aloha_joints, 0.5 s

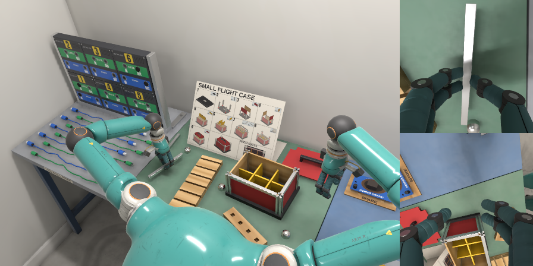R joints 145 87 -94 113 119 -96 -109, 427 -249 248, 0 0 -100, -97 26 0, 45, tips 0 -32 145, 12 30 146, -12 30 147. L joints 102 105 -89 109 -77 71 97, 433 437 38, -1 -5 -100, 28 96 -5, 6, tips 0 12 144, 12 -11 146, -12 -11 146. Torso joints 387. Base. Camera -337 -371 1124, 60 47 -65, 52 -84 -12
[1.772, 1.838, -1.551, 1.896, -1.344, 1.241, 1.699, 0.05, 0.000, 0.012, 0.144, 0.012, -0.011, 0.146, -0.012, -0.011, 0.146, 2.535, 1.519, -1.635, 1.978, 2.082, -1.671, -1.906, 0.36, 0.000, -0.032, 0.145, 0.012, 0.030, 0.146, -0.012, 0.030, 0.147, 0.387, 0.000, 0.000, 0.000]

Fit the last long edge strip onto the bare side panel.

[2.049, 1.702, -1.538, 1.926, -1.290, 1.470, 1.689, 0.00, 0.000, -0.011, 0.132, 0.012, 0.008, 0.137, -0.012, 0.007, 0.137, 2.535, 1.520, -1.635, 1.979, 2.082, -1.671, -1.906, 0.36, 0.000, -0.031, 0.145, 0.012, 0.031, 0.146, -0.012, 0.030, 0.147, 0.387, 0.000, 0.000, 0.000]
